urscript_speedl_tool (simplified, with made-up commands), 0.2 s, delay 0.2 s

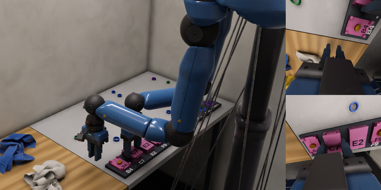R 5 923 1277, 0 100 1, 65 -1 76, 49. L -137 899 1204, 0 100 0, 78 0 -63, 22. Base. Camera 966, 2 46 89, 100 -5 0

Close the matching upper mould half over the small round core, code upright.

right: speedl(in_tool([0.008, 0.004, 0.000, 0.01, 0.03, 0.07]), a=5)
right: rq_move(141)
left: speedl(in_tool([0.000, 0.000, 0.000, 0.00, 0.00, 0.00]), a=5)
left: rq_move(195)
set_base([0.000, 0.000, 0.00])
